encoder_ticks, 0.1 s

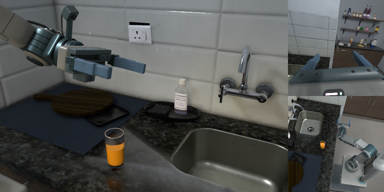R joints 43 -12 2 140 -113 57 -58, 246 -391 417, -4 -100 -8, -98 2 21, 110. Torso joints 554. Camera -164 -659 575, 80 44 -40, 48 -88 -1
2539,1916,2070,3643,762,2697,1385,110,554

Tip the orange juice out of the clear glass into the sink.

2502,1939,2118,3665,827,2759,1418,110,554
